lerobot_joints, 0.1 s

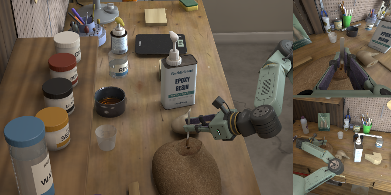R joints 61 108 -75 129 -128 104 98, 748 -83 1048, 72 -53 -46, -59 -80 -1, 8. Torso joints 611. Base. Camera 952 1031 1980, -5 -80 -59, -100 7 0
{"j1.pos": 61.4, "j2.pos": 108.2, "j3.pos": -75.2, "j4.pos": 129.1, "j5.pos": -128.3, "j6.pos": 104.3, "j7.pos": 98.4, "grip.pos": 7, "t1.pos": 610.8, "forward.pos": 0.0, "left.pos": 0.0, "turn_left.pos": 0.0}

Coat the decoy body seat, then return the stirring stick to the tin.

{"j1.pos": 59.6, "j2.pos": 108.4, "j3.pos": -75.8, "j4.pos": 128.0, "j5.pos": -128.5, "j6.pos": 104.5, "j7.pos": 98.9, "grip.pos": 0, "t1.pos": 610.8, "forward.pos": 0.1, "left.pos": 0.0, "turn_left.pos": 0.0}
